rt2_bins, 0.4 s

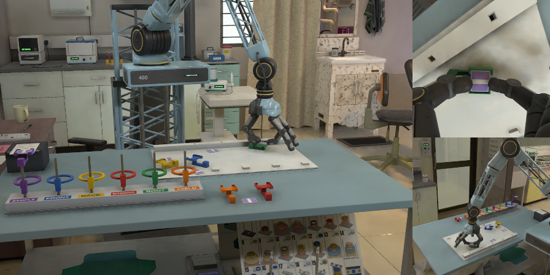R 537 333 32, 0 1 -100, 65 76 1, 23, tips 0 -25 158, 30 112 166, 0 21 160, -30 112 166. Base. Camera 2092 -330 524, -93 26 -27, 27 96 -1

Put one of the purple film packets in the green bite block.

0 128 128 127 128 128 128 214 128 124 129 128 128 128 128 134 129 128 127 128 128 128 128
